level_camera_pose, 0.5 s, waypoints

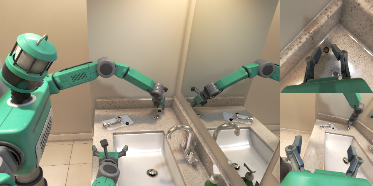R -87 634 715, -7 24 97, 100 0 7, 116. L 189 739 1261, 23 83 51, 91 0 -42, 32. Base. Camera 1636, 3 45 89, 100 -6 0
R478658429493524597600500507116 L547685565523583551591500458032 B500500500

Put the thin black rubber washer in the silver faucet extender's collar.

L546684566521588543590500457032
